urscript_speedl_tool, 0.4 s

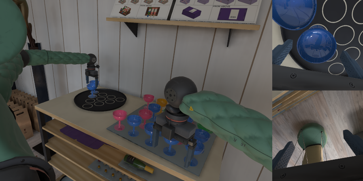R 132 376 430, 0 100 0, 72 0 -69, 110. L -341 491 1338, 0 100 0, 78 0 -63, 108. Base. Camera 611, 2 37 93, 100 -6 0

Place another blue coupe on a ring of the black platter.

speedl(in_tool([0.000, 0.000, 0.000, 0.00, 0.00, 0.00]), a=5) # right
rq_move(0) # right
speedl(in_tool([0.013, 0.170, -0.076, 0.02, 0.00, 0.12]), a=5) # left
rq_move(5) # left
set_base([0.000, 0.000, 0.000])
